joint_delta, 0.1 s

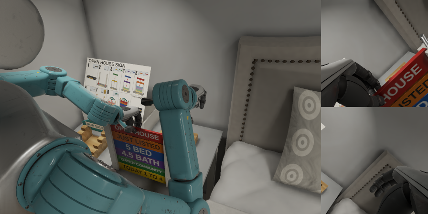R joints 35 12 -18 133 10 -105 20, 476 -157 1181, 32 4 -95, 94 12 32, 49, tips 15 15 124, 24 78 125, 7 78 126. L joints 72 25 -96 120 19 -104 106, 441 85 1029, 21 6 -98, -95 -23 -22, 3, tips 15 -38 124, 23 -56 125, 6 -56 125. Torso joints 427. Base. Camera -51 -478 1613, 63 55 -55, 63 -78 -6

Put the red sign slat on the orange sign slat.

R500500500500500501500501i500500500m500500500 L495500497496493504502498t500501500i500499500m500499500 B500500500
